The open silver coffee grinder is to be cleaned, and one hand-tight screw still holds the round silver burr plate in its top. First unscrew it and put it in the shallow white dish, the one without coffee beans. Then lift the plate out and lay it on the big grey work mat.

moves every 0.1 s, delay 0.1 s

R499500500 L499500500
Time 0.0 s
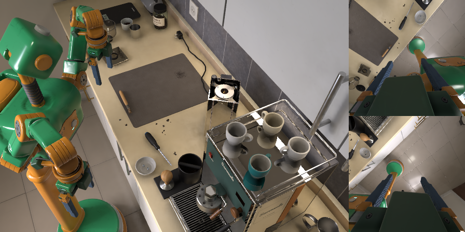C551 R435719354500600501467500406080e403680388 L435719475499600500468500405080e414685513

hold
L501501501499499499500
R498500500 L505502503498497498500
L509504505498495498500e497503505
L513506508497493497500e495504506
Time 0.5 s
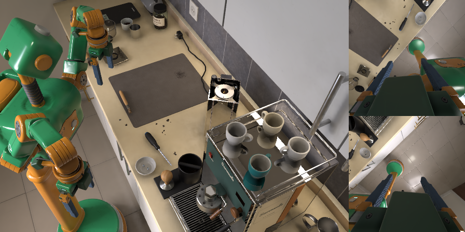C551 R435719354499600501467501406080e403680388 L437720475500600498470499405080e414686514

L517507511496492496500e495507509
L521509513495491495500e496510511
L524513516495490495500e496512512
L526516520495489495500e496514513
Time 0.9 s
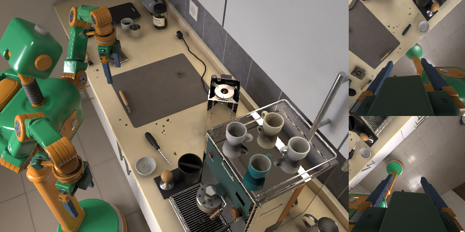C551 R435719354500600501467501406080e403680388 L444723480505600492481494402080e412689518

L527519523495489495500e496516514
L527524524496490494500e497518515
L527529524497491495500e498520514
L526534524497493495500e499522513
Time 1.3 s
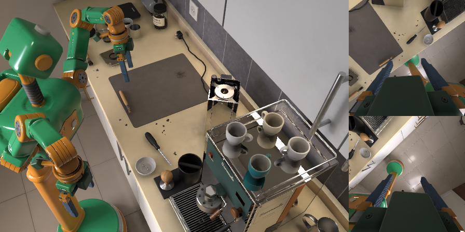C551 R435719354500600501467501406080e403680388 L456732489513598486495486401080e411696524

L525538522498495495500e501524513
L522542517500497496500
L520546512501500497500
L518548506502504496500e508526507
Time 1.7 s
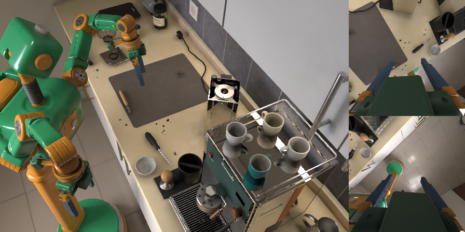C551 R435719354500600501467501406080e403680388 L466746498519597482502482402080e412707530

L516549499502507496500e511529506
L513548492503510496500e513525503
L511546486504513495500e514522501
L508542480504516495500e516520499
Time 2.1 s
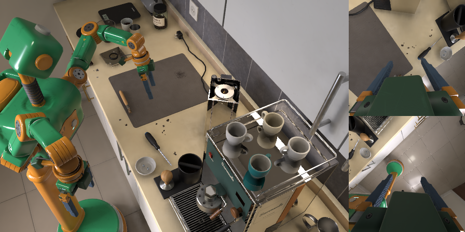C551 R435719354500600501467501406080e402680388 L475770498522596482491484402080e416718532

L506539476504518495500e517518498
L504535473504520494500e517514496
L501530472503520493500e516512495
L498526471503520493500e515510494
